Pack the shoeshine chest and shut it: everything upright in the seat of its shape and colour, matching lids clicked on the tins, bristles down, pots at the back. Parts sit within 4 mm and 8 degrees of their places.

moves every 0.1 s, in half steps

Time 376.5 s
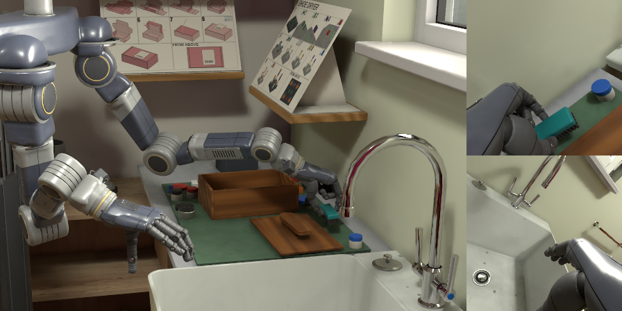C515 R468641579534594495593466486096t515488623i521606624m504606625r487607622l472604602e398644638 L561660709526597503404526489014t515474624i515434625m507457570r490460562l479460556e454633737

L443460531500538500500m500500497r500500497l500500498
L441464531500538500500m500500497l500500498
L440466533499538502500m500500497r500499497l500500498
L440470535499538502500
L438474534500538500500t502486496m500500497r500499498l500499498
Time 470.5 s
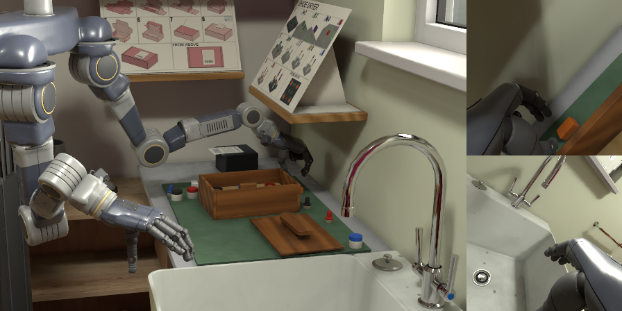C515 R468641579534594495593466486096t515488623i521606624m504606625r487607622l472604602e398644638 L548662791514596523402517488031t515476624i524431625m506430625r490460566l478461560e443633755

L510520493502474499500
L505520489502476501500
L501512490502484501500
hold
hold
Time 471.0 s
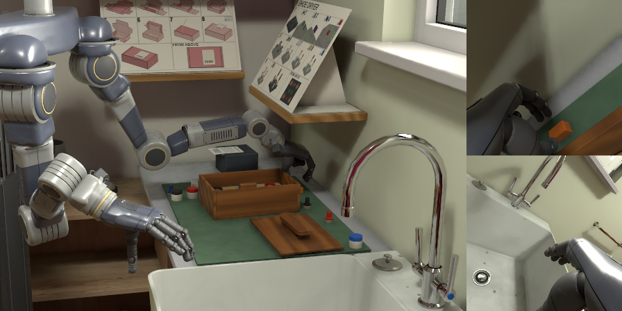C515 R468641579534594495593466486096t515488623i521606624m504606625r487607622l472604602e398644638 L550666789510596526405517474031t515476624i524431625m506430625r490460566l478461560e445634751

hold
L498512499496500505500t500497500i500503500m500504500
L498524499495500509500t500496500i500504500m500505500
L500524500496502507500m500505500
L501518498496502505500t500497500i500504500m500505500
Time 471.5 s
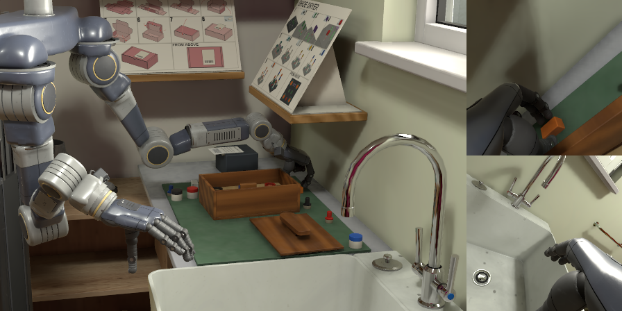C515 R468641579534594495593466486096t515488623i521606624m504606625r487607622l472604602e398644638 L550671789505597523404511474023t515473624i524435625m506435625r490460566l478461560e446633752

L498510499t500497500i500504500m500505500
Lt500497500i500504500m500505500
Lt500497500i500504500m500505500
L499496498t500501500i500504500m500501500
L501484498501506498500t500499500i500501500m500501499
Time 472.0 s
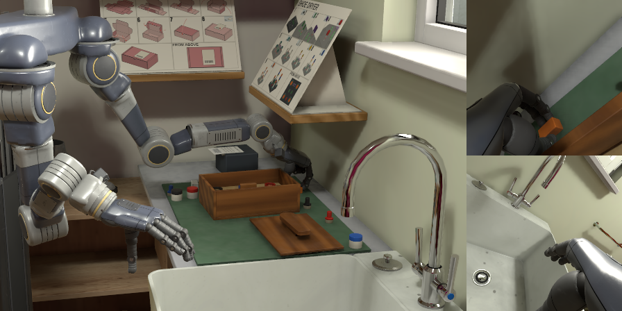C515 R468641579534594495593466486096t515488623i521606624m504606625r487607622l472604602e398644638 L550671789505597522404511475017t515472624i524440625m507440626r490460566l478461560e447632752

L501468498502514494500t501493498i499501499m500503498r500500499l501499499
L495456496503520490500t501487497i499503499m499506498r500500497l501500497
L488448492501526488500t501486496i499504498m499506498l501500497e473506515
L479442488502530486500t501488497i499506499r500500497l501500497
L469442485504532487500i499506498m500507497r500500497l501499497
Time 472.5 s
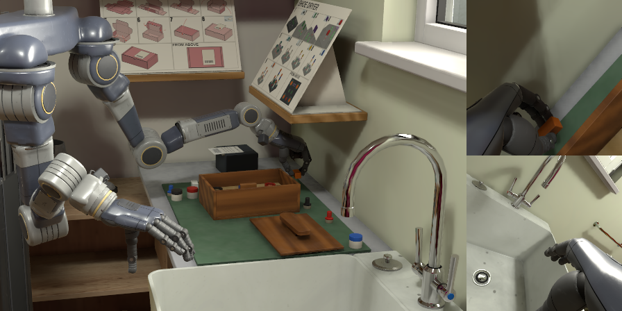C515 R468641579534594495593466486096t515488623i521606624m504606625r487607622l472604602e398644638 L547658787520595522402521497014t515469624i523439625m506441625r490460562l479461556e441634755

L464446479505534489500
L462448474507534492500r500500497l500500498
L458458471506534495500l500500498
L456468471504534499500t501488497r500499497l500500498
L453480468505534504500
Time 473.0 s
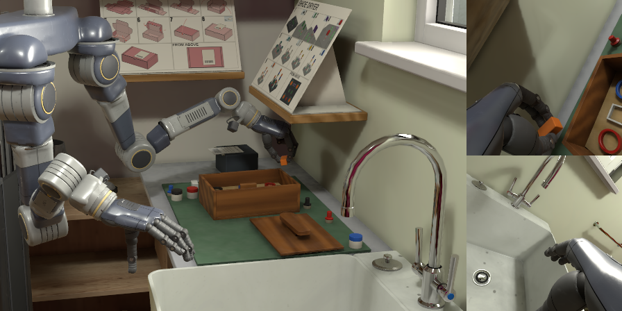C515 R468641579534594495593466486096t515488623i521606624m504606625r487607622l472604602e398644638 L537647780532593519408526530014t515470624i523440625m506441625r490459558l479460553e433637755

L450488465505534506500r500499498l500499498
L448494464505536506500
L446498463504536507500
L446500463504534507500r500499499l500499499
L446502463502534509500
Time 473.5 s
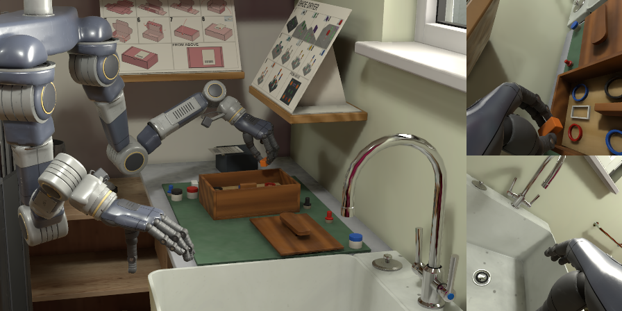C515 R468641579534594495593466486096t515488623i521606624m504606625r487607622l472604602e398644638 L523646770532594513422519560014t515470624i523440625m506441625r490458556l478459551e427638755

L444504465502534509500
L446504465502536509500
L446504463502536509500t500487497r499499500
L444504463502534509500
L444506463500534508500e485500502
